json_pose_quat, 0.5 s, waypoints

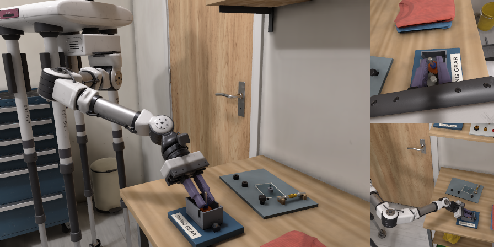R 870 -337 72, 73 -29 -61, -36 -93 1, 19. Base. Camera 1163 -903 428, -50 83 -25, 86 51 -3
{"arm": {"position": [0.870, -0.337, 0.072], "rotation": [0.084, 0.883, -0.164, 0.431], "gripper": 0.019}, "base": [0.000, 0.000, 0.000]}

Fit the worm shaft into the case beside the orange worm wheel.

{"arm": {"position": [0.879, -0.332, 0.132], "rotation": [0.082, 0.884, -0.160, 0.432]}, "base": [0.000, 0.000, -0.001]}
